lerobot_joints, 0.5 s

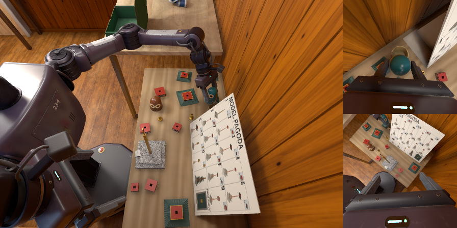R joints 16 140 29 113 -50 67 -61, 382 -182 467, 30 35 -89, 73 -68 -2, 110. L joints 84 49 -73 65 -72 3 -113, 672 308 129, 38 -30 -87, -61 -79 1, 60. Torso joints 614. Base. Camera 528 -244 819, -5 52 -85, 100 8 -1
{"right_j1.pos": 16.4, "right_j2.pos": 140.4, "right_j3.pos": 29.4, "right_j4.pos": 113.2, "right_j5.pos": -49.9, "right_j6.pos": 66.5, "right_j7.pos": -61.4, "right_grip.pos": 100, "left_j1.pos": 83.8, "left_j2.pos": 49.0, "left_j3.pos": -73.4, "left_j4.pos": 64.6, "left_j5.pos": -71.9, "left_j6.pos": 3.1, "left_j7.pos": -113.4, "left_grip.pos": 54, "t1.pos": 614.4, "forward.pos": 0.0, "left.pos": 0.0, "turn_left.pos": 0.0}

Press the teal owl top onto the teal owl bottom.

{"right_j1.pos": 16.6, "right_j2.pos": 140.3, "right_j3.pos": 29.4, "right_j4.pos": 113.3, "right_j5.pos": -50.0, "right_j6.pos": 66.6, "right_j7.pos": -61.5, "right_grip.pos": 100, "left_j1.pos": 81.4, "left_j2.pos": 40.9, "left_j3.pos": -75.9, "left_j4.pos": 54.6, "left_j5.pos": -66.3, "left_j6.pos": 2.7, "left_j7.pos": -116.3, "left_grip.pos": 40, "t1.pos": 614.4, "forward.pos": 0.1, "left.pos": 0.1, "turn_left.pos": 0.0}
